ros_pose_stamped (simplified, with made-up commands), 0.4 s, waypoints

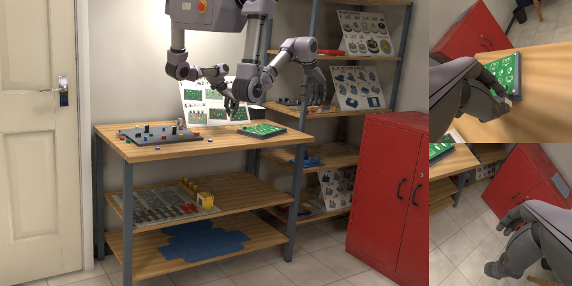R 313 -288 283, -21 -6 -98, 98 0 -21, 60, tips 15 9 125, 24 84 126, 5 84 125, -14 85 122, -36 84 110. L 457 262 101, 2 -1 -100, -53 85 -1, 0, tips 15 -38 124, 21 -55 126, 5 -45 63, -12 -43 56, -28 -40 51. Base. Camera -1194 -1232 564, 69 67 -27, 71 -70 6
right_pose: {position: {x: 0.3132, y: -0.2876, z: 0.2834}, orientation: {x: -0.701, y: -0.704, z: 0.094, w: 0.054}}
right_gripper: {position: 0.0600}
right_thumb: {thumb_x: 0.0153, thumb_y: 0.0092, thumb_z: 0.1246}
right_index: {index_x: 0.0239, index_y: 0.0842, index_z: 0.1257}
right_middle: {middle_x: 0.0050, middle_y: 0.0842, middle_z: 0.1253}
right_ring: {ring_x: -0.0142, ring_y: 0.0848, ring_z: 0.1217}
right_little: {little_x: -0.0359, little_y: 0.0844, little_z: 0.1095}
left_pose: {position: {x: 0.4568, y: 0.2618, z: 0.1008}, orientation: {x: -0.278, y: 0.960, z: -0.005, w: 0.007}}
left_gripper: {position: 0.0000}
left_thumb: {thumb_x: 0.0153, thumb_y: -0.0375, thumb_z: 0.1243}
left_index: {index_x: 0.0212, index_y: -0.0555, index_z: 0.1256}
left_middle: {middle_x: 0.0050, middle_y: -0.0445, middle_z: 0.0629}
left_ring: {ring_x: -0.0118, ring_y: -0.0431, ring_z: 0.0559}
left_little: {little_x: -0.0277, little_y: -0.0401, little_z: 0.0511}
base: {forward: 0.0000, left: 0.0000, turn_left: 0.000}

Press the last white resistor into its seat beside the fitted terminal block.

right_pose: {position: {x: 0.3133, y: -0.2868, z: 0.2834}, orientation: {x: -0.701, y: -0.705, z: 0.092, w: 0.055}}
right_gripper: {position: 0.0602}
right_thumb: {thumb_x: 0.0154, thumb_y: 0.0088, thumb_z: 0.1245}
right_index: {index_x: 0.0240, index_y: 0.0844, index_z: 0.1257}
right_middle: {middle_x: 0.0050, middle_y: 0.0837, middle_z: 0.1253}
right_ring: {ring_x: -0.0146, ring_y: 0.0855, ring_z: 0.1217}
right_little: {little_x: -0.0358, little_y: 0.0843, little_z: 0.1097}
left_pose: {position: {x: 0.5304, y: 0.1787, z: 0.1055}, orientation: {x: -0.298, y: 0.955, z: -0.014, w: 0.000}}
left_thumb: {thumb_x: 0.0212, thumb_y: -0.0579, thumb_z: 0.1161}
left_index: {index_x: 0.0191, index_y: -0.0352, index_z: 0.1157}
left_middle: {middle_x: 0.0050, middle_y: -0.0446, middle_z: 0.0628}
left_ring: {ring_x: -0.0117, ring_y: -0.0432, ring_z: 0.0559}
left_little: {little_x: -0.0275, little_y: -0.0402, little_z: 0.0511}
base: {forward: -0.0002, left: -0.0002, turn_left: 0.000}
